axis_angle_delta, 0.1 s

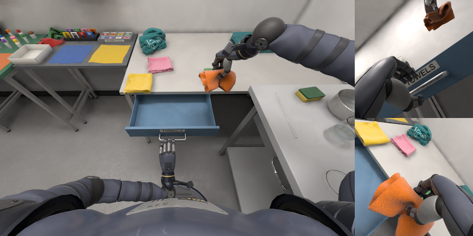R 578 -178 1021, 0 0 -100, 91 42 0, 18, tips 19 35 123, 20 68 125, 4 68 124, -12 65 122, -28 66 109. L 387 28 740, 95 0 -30, -30 0 -95, 40, tips 15 -19 124, 21 -74 125, 4 -74 126, -13 -74 122, -27 -76 109. Base. Head 0 56. Camera 121 -1 1374, 56 0 -83, 0 -100 0

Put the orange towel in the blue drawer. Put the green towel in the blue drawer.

right position: 0.0 1.1 -0.9; rotation: 0.00 0.00 -1.00 2.0; gripper: 0.3; thumb: -0.2 1.3 -0.5; index: 0.1 -1.0 -0.2; middle: 0.0 -0.2 -0.1; ring: 0.0 -0.1 0.0; little: 0.0 0.1 0.0
left position: -0.3 0.6 1.1; rotation: 0.00 1.00 -0.08 6.0; gripper: 4.2; thumb: 0.0 0.1 0.0; index: 0.0 -0.2 0.0; middle: 0.0 -0.1 0.0; ring: 0.0 -0.2 0.0; little: 0.0 -0.2 0.0
base: 0.0 0.0 0.0
